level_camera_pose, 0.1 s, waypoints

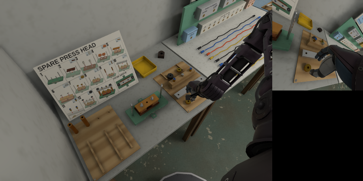R 224 672 439, 0 100 0, -9 0 100, 37, tips 13 15 105, 20 64 106, 5 64 105, -8 34 56, -18 33 50. Base. Camera 741, -5 81 58, 100 6 0
R556668360500600500491500600037t500500500i500500500m500500500r500500500l500500500 B500500500

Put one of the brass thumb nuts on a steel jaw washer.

R556670360500600500491500600037
